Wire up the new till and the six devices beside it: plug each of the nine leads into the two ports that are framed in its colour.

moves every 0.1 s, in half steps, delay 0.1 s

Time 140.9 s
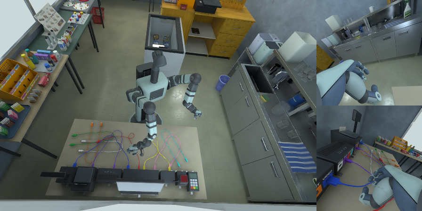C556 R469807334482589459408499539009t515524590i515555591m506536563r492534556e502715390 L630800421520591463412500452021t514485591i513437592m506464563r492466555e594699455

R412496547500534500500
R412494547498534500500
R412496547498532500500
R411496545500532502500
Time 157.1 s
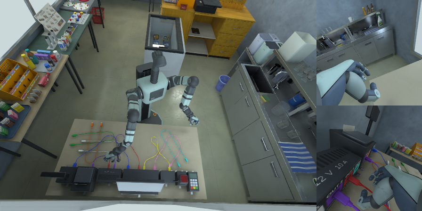C556 R432817319496590456401500510019t514517590i514559592m506537562r492534555e477722377 L616802399506590456401499486011t514478590i515446590m506464562r492466555e589701449

R544448546500488502500t499498500i499504500 L444508416496544499500t500501501i499496501m500500501r500500501
R562460544502484502500 L446508415496544499500
R578472541502480500500 L454508424498540500500
R592482538500476500500 L460506435498534500500
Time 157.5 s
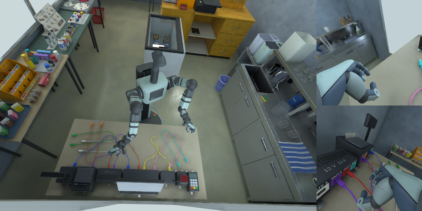C556 R445806329501590456400500498022t513515590i513563592m505537562r492534555e483707388 L602805378490589455403500523012t514478590i514443591m505464562r492466556e587706443

R596484537500474500500 L470502453498524500500
R596484537502474500500 L480502473498516500500
R594486538502474500500 L492500489498508500500
R593486536502474500500
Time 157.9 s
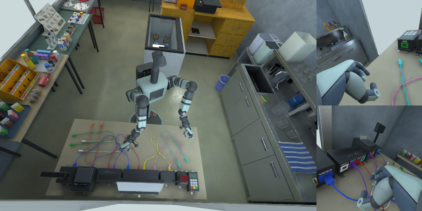C556 R467803337509590458403500478022t513515590i513563592m505537562r492534555e494701397 L597806370484589456407500536013t514479590i514442591m505464562r492466556e587708441

R595484535500474500500 L501498504
R595486535500474500500
R584488532502476500500
R569488527502480498500
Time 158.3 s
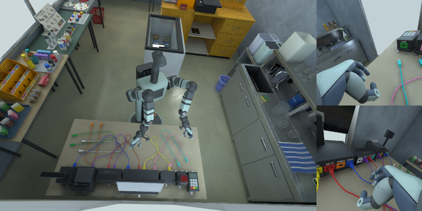C556 R487800345517591461409499459022t513515590i513563592m505537562r492534555e502698407 L597806371483588456406500535013t514479590i514442591m505464562r492466556e587708441

R547492519500486498500e505492513
R529494512500492500500e496496501
R514498507
hold
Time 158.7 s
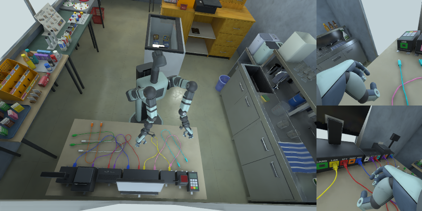C556 R495799348520591463412500453022t513515590i513563592m505537562r492534555e503697410 L597806371484588456406500535013t514479590i514442591m505464562r492466556e587708441

hold
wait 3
R498500500
hold
hold
